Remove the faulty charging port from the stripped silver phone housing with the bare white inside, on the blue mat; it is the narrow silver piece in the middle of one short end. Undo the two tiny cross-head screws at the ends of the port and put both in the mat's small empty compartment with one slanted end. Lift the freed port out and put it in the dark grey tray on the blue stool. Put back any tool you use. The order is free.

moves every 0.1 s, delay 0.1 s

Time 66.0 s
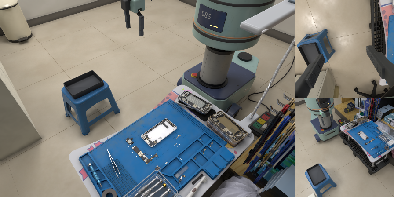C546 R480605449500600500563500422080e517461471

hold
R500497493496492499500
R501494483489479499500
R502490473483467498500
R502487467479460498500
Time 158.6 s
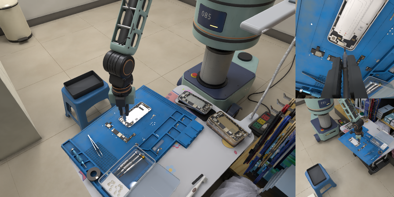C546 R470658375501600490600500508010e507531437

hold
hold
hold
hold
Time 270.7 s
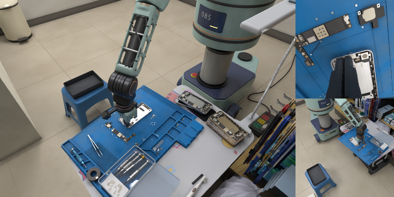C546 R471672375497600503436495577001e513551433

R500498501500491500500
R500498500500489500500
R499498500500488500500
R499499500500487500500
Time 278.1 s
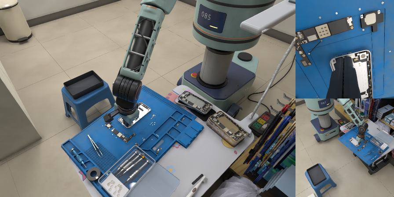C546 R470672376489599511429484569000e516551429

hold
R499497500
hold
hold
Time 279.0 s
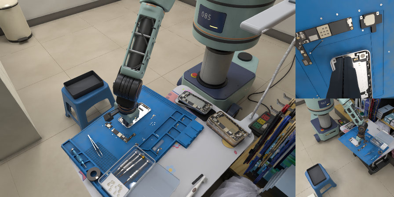C546 R470671375485599506429485569000e515545430

R495498493484498510500
R496499493484498509500
R496499494486498508500
R497499495488498507500
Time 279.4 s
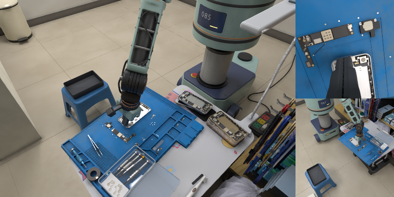C546 R468671373475596490429489570000e515538428

R497499496
hold
hold
R500499500
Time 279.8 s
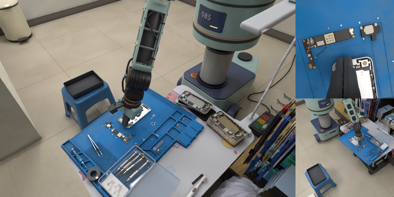C546 R467671372470594482429491569000e517536425

hold
hold
R500501500
R500502501
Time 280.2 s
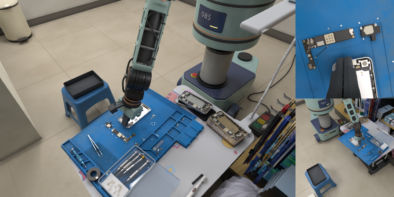C546 R467671372470594482429491569000e517536425

R500503501
R500503501499500500500
R500502501
R499501502
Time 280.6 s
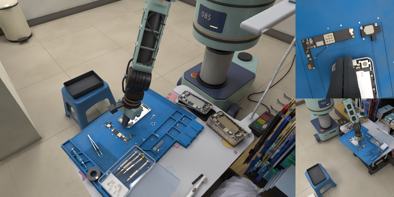C546 R467671372470594481429492570000e517536425

hold
R498501503
R497501503
R497501503
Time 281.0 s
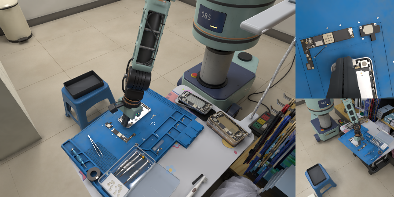C546 R467671372470594481429492569000e517536425

hold
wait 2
R499500501
R499498501
R499497501
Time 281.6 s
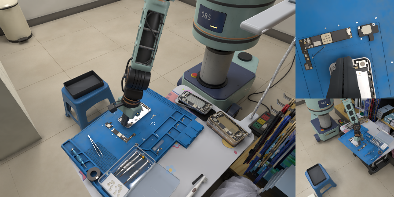C546 R467671373471594481429492569000e517536426

R499496501501500500510
R502495501503500497508
R504496502507501493500
R506496503510501489500
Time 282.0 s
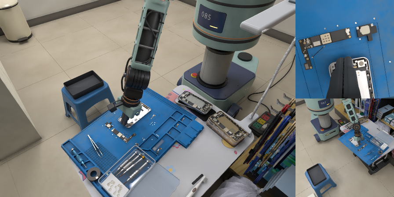C546 R467670373472595483429491569010e515536428

R508497504511501486500
R508498505511501485500
R508500505511501485500
R508501504510501487500
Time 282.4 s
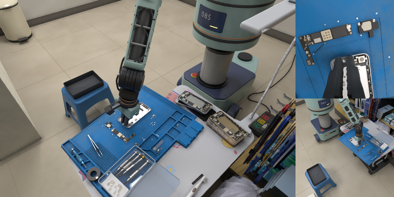C546 R469670374486599495428493569006e510542434

R507502504509501489500
R506501503506501492500
hold
hold
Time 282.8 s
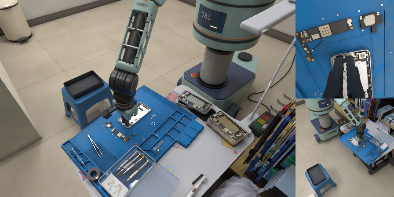C546 R471670375495600503428495570006e511549435

hold
hold
hold
R500501499500504500500
R499503499500507500500
